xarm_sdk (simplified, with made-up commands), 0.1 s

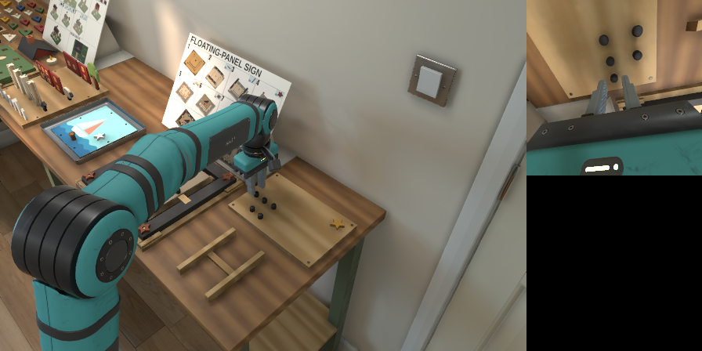R 537 -529 846, 0 0 -100, -35 94 0, 26. Base. Camera -246 -197 1642, 68 -31 -67, -41 -91 0
arm.set_servo_cartesian([536.6, -529.4, 846.4, -180.0, 0.0, -159.3])
arm.set_gripper_position(201)
base.move(0.0, 0.0, 0.0)

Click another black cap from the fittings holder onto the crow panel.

arm.set_servo_cartesian([536.5, -529.8, 836.9, -179.9, 0.0, -159.4])
base.move(0.1, 0.0, 0.0)
